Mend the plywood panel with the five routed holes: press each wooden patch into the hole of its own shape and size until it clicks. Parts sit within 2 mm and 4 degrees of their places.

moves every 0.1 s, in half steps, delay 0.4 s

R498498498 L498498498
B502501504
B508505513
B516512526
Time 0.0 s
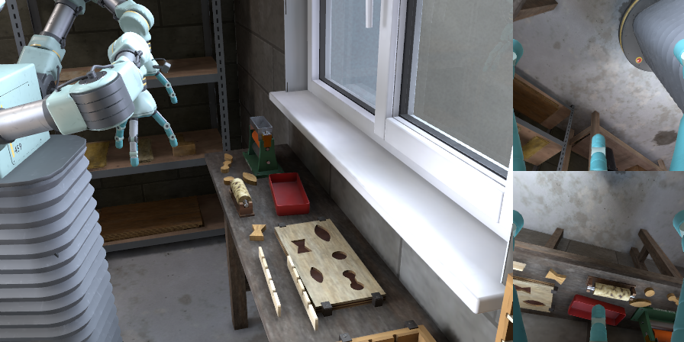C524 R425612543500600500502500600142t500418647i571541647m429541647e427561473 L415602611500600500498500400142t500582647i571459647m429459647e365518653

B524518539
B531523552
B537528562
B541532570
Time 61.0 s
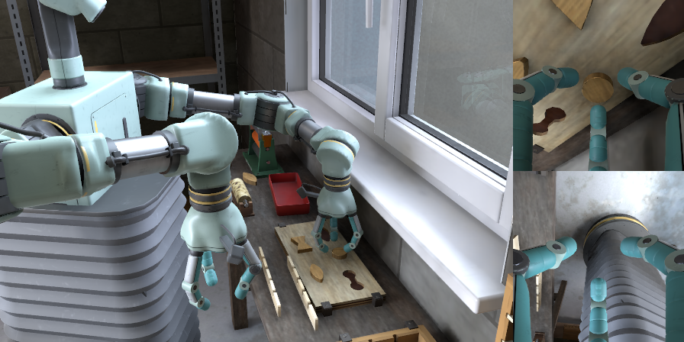C524 R482620408500600500401500510049t500467647i528516647m472516647e425552367 L540663507500600500503500600043t500530646i525485646m474485646e505598568

L496524504m499499502
hold
L492520506m497497504
Lm496497505
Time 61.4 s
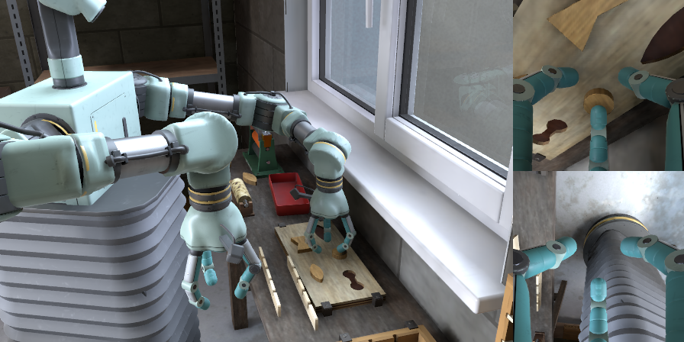C524 R482620408500600500401500510049t500467647i528516647m472516647e425552367 L538665509501600500503500600043t500530646i526485646m475486645e504600571

Lm496496505
L492518506t500505500i505498500m490493505
L492502506t500512500i511494500m482488505
L492482508m480486505
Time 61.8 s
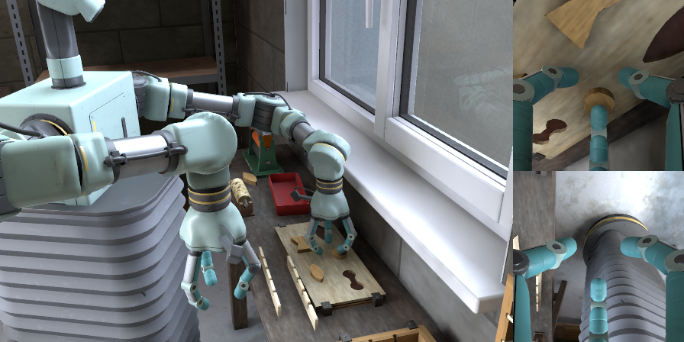C524 R482620408500600500401500510049t500467647i528516647m472516647e425552367 L538666508502600499503501600042t500530646i526485646m476487643e504601571

L492456514m479486504
L487434526m482488501
L470432559m500501498
L452448591m507505498
L443472616m509506498
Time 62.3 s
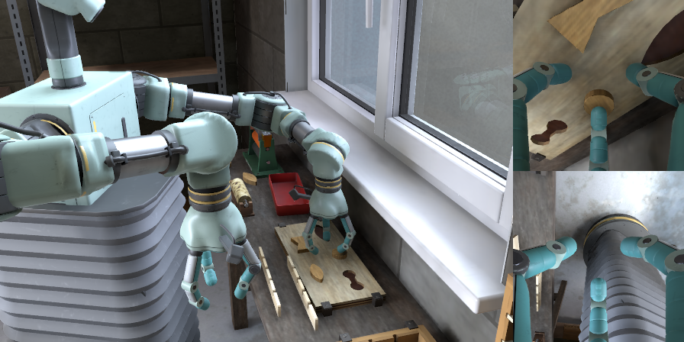C524 R482620408500600500401500510049t500467647i528516647m472516647e425552367 L537665509501600499503501600061t500540646i534480646m469482647e504600572

L441486622
L441494622
L441496622m501501500
L441498622
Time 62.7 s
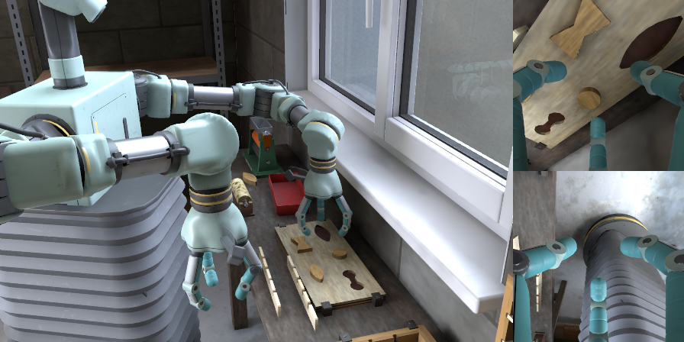C524 R482620408500600500401500510049t500467647i528516647m472516647e425552367 L533655517500600500503500600073t500542646i537479646m458475647e503593582

L439498622
L439498622
L439498622
L441498622
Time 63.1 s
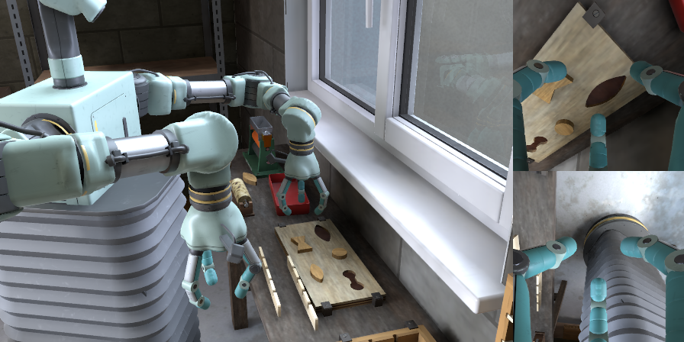C524 R482620408500600500401500510049t500467647i528516647m472516647e425552367 L523653539500600500503500600069t500542646i537479646m463478646e493592604

L441498620
L439498620
L439498620
L439498622
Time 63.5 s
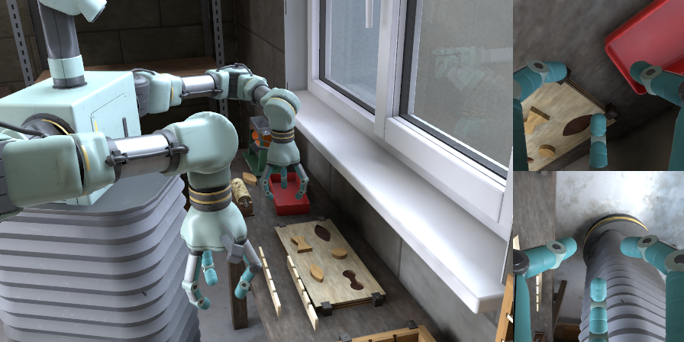C524 R482620408500600500401500510049t500467647i528516647m472516647e425552367 L512653561500600500503500600069t500542646i537479646m463479646e478590623

L441498620
L441498620
L443500620
L447508619
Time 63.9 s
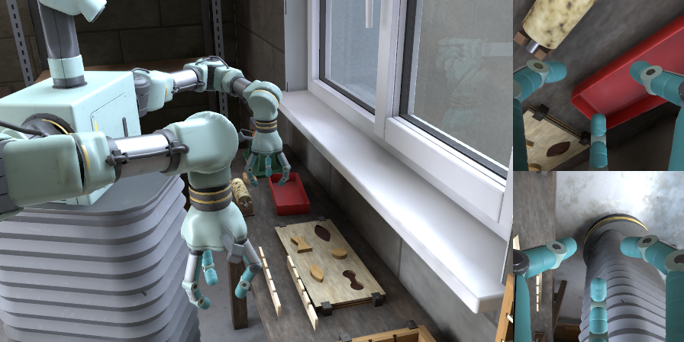C524 R482620408500600500401500510049t500467647i528516647m472516647e425552367 L501653583500600500503500600069t500542646i537479646m463479646e457587637

L457518615e414480514
L477532599
L498542574
L513544546
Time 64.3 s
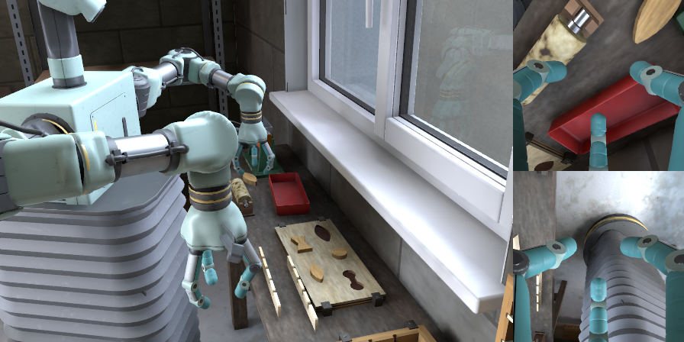C524 R482620408500600500401500510049t500467647i528516647m472516647e425552367 L491653605500600500503500600069t500542646i537479646m463479646e435581645

L519538522
L512522508
L504508500
hold
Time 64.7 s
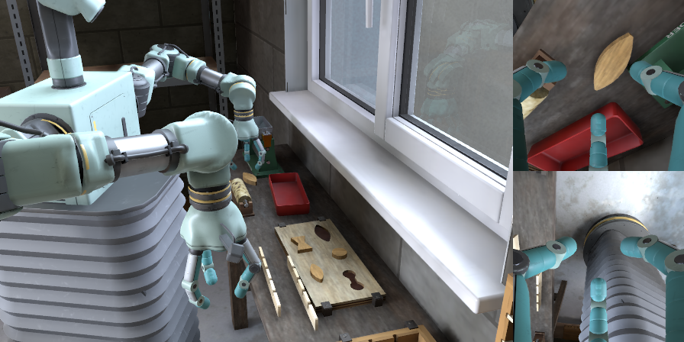C524 R482620408500600500401500511049t500467647i528516647m472516647e425552367 L486658623500600500503500600069t500542646i537479646m463479646e423578647

hold
hold
hold
hold
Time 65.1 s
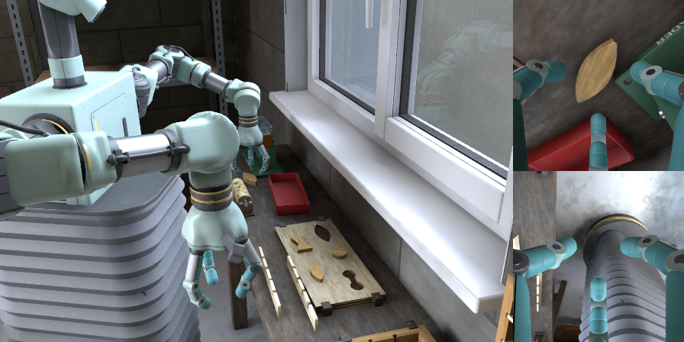C524 R482620408500600500401500510049t500467647i528516647m472516647e425552367 L489664626500600500503500600069t500542646i537479646m463479646e426579647

L500498498
L500498496
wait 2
L498496498
hold
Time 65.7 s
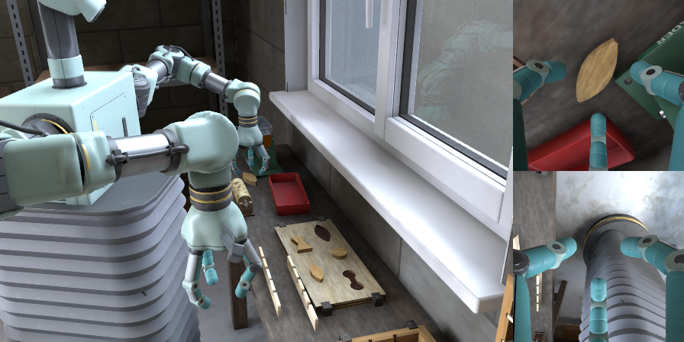C524 R482620408500600500401500510049t500467647i528516647m472516647e425552367 L489664626500600500503500600069t500542646i537479646m463479646e426579647

hold
L498508500500498500500t500495500i496503500m504502500
L496518500
L496526500500498500500t500495500m504503500
L496524500t500495500i496502500m504503500
L498520500t500495500i496502500m504502500
